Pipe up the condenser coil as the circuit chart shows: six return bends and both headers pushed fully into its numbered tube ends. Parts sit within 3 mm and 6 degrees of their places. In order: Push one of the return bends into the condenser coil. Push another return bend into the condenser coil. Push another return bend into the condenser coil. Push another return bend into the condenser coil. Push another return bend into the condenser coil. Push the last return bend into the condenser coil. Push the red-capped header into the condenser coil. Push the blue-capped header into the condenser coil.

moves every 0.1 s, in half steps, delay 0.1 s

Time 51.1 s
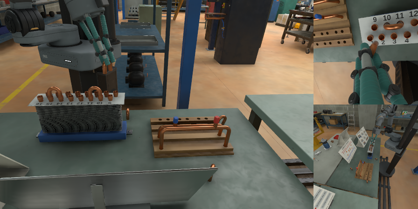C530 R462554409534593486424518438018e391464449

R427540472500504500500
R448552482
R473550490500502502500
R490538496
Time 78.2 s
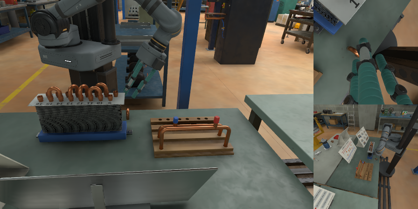C530 R479594432448585491415448497036e468499444

R502536502
R502518500
R500506500
R500500500500500500500
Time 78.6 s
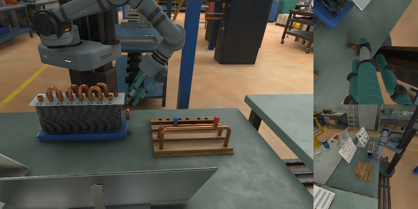C530 R479602433446584495417445493036e472505443

hold
hold
R498518500
R496536497
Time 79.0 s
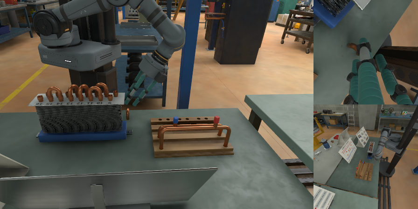C530 R480602433446584495417445493036e473505443

R494540497500502500500
R490534498500502498500
R488526500
R490516500
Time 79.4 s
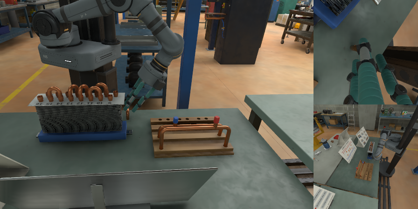C530 R479609433445584496417445493036e473510442

R494508501
hold
R500500500
R500500500500500500477
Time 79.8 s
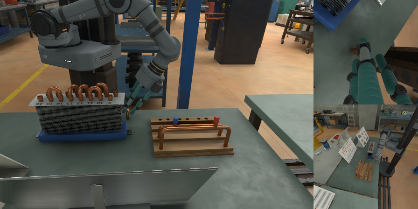C530 R477612433446584496416446493036e473511442

hold
hold
hold
hold
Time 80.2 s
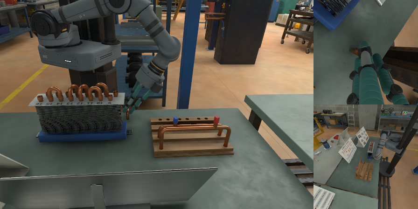C530 R477612433446584496416446493020e473511442

hold
hold
hold
R500482498
R498460498500498500500
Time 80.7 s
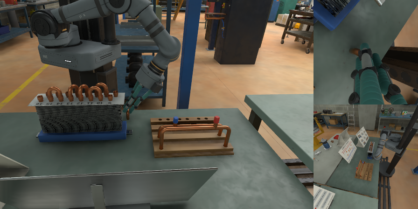C530 R477612433446584496416446493018e473511442

R489436494500488500500
R481422491500480502500
R478424488500472502500
R480432487499466504500
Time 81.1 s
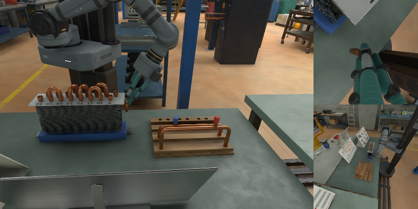C530 R475599432447585491416447487018e467501443

R480438487499464504500
R478442486497464504500
R476444486498464502500
R476446486500464502500
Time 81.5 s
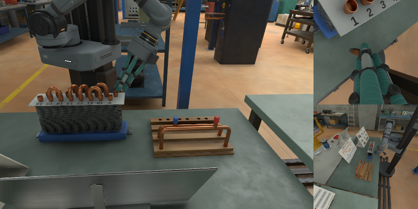C530 R470585429451584477423446465018e458489448

R476448484499464504500
R474448484497464504500
R472448483498466502500
R470450483500466502500
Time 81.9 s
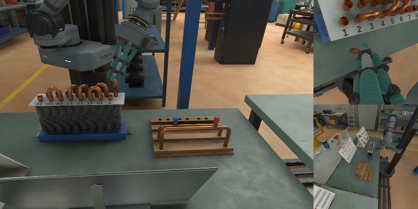C530 R465574425459584463436445446017e446479452

R467454481499464504500
R463460478499464504500
R459466477500466502500
R455470477498466502500
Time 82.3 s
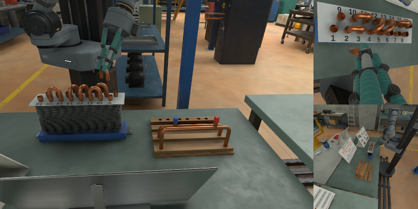C530 R458564422469583454452445432017e429470453

R451478474498464502500
R449486474500466502500
R447494473500466502500
R447500473500464500500
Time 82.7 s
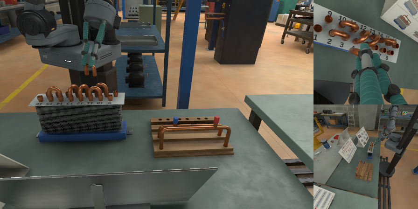C530 R447558415484582446475443421017e409465453

R446502471500464500500
R442506469502466502500e406496518
R442520471502472502500e425500527
R445532475500480500500e451502527
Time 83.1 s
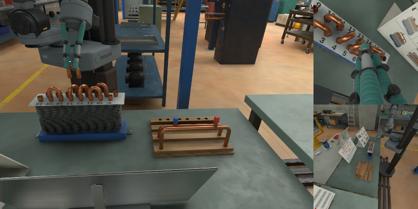C530 R435559408499582443498443418017e388463454

R466538485500488500500e483502518
R487534494500494500500e507504507
R496520499
hold
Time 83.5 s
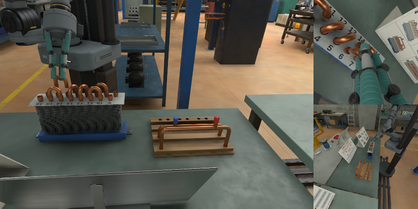C530 R427567404505582443507443418017e383464458

hold
hold
R502502498
R500506498
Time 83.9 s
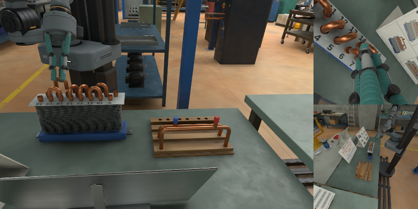C530 R426567404505582443507443418017e384464458

R500508498498500498500
R500510500
R500512502
R500512500e509506507
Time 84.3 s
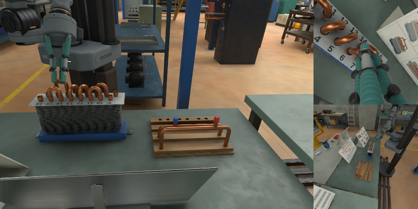C530 R427569404506582443506442419017e385464458

R500510500
R500510502
R500512500
R500514500
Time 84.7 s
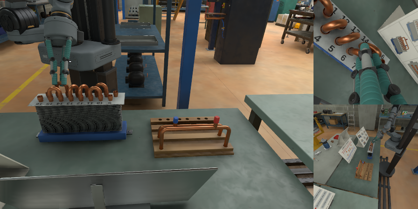C530 R427571404506581442506442419017e387465459

R500510500e505508507
Re503506507
R500500500e501498494
hold
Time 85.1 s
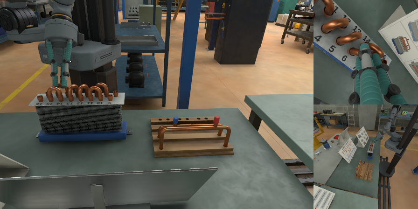C530 R427573404506581442506442419017e388466459

hold
hold
hold
R500500502500500500500
